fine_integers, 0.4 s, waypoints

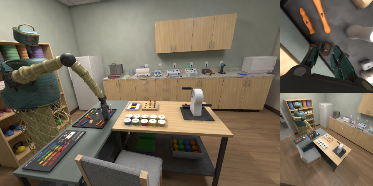R 710 45 35, 0 0 -100, -64 77 0, 38. Base. Camera 1313 -1060 712, -16 93 -33, 99 15 -6
71031,4532,3524,10676,-29518,42,3795,0,0,0

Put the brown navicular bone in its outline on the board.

71080,4559,2086,10674,-29530,42,3795,7,0,-2
